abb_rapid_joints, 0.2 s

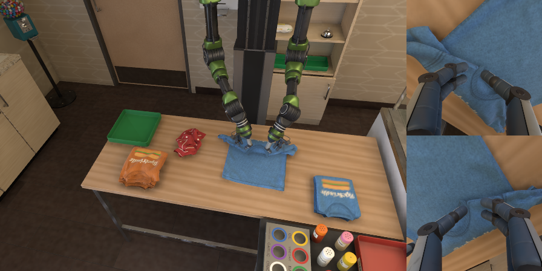R joints -29 -1 79 24 -43 141, 432 11 70, 0 0 -100, -57 -82 0, 21, tips 0 -20 145, 12 18 147, -12 18 147. L joints 0 -10 88 34 -51 122, 432 171 71, 0 0 -100, 73 -68 0, 21, tips 0 19 145, 12 -18 146, -12 -19 146. Torso joints 837. Base. Camera 1405 88 1190, -65 -20 -73, -23 97 -6
T_ROB_R: MoveAbsJ [-29.2,-1.4,79.0,24.4,-42.8,141.4], vmax, fine, tool0;
T_ROB_R: g_MoveTo 21.2;
T_ROB_R: Set_thumb [0.0,-19.9,145.4];
T_ROB_R: Set_index [11.5,18.5,146.6];
T_ROB_R: Set_middle [-11.5,18.3,146.5];
T_ROB_L: MoveAbsJ [-0.5,-9.9,87.8,33.6,-51.5,122.1], vmax, fine, tool0;
T_ROB_L: g_MoveTo 20.8;
T_ROB_L: Set_thumb [0.0,19.5,145.4];
T_ROB_L: Set_index [11.5,-18.2,146.4];
T_ROB_L: Set_middle [-11.5,-18.6,146.3];
Set_torso [837.4];
Set_base [0.0,0.0,0.0];

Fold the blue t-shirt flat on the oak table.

T_ROB_R: MoveAbsJ [-27.7,-0.6,78.1,33.1,-49.2,124.4], vmax, fine, tool0;
T_ROB_R: g_MoveTo 21.5;
T_ROB_R: Set_thumb [0.0,-20.0,145.3];
T_ROB_R: Set_index [11.5,18.3,146.4];
T_ROB_R: Set_middle [-11.5,18.4,146.2];
T_ROB_L: MoveAbsJ [-0.8,-10.5,88.2,32.9,-50.4,123.9], vmax, fine, tool0;
T_ROB_L: g_MoveTo 21.2;
T_ROB_L: Set_index [11.5,-18.3,146.2];
T_ROB_L: Set_middle [-11.5,-18.2,146.2];
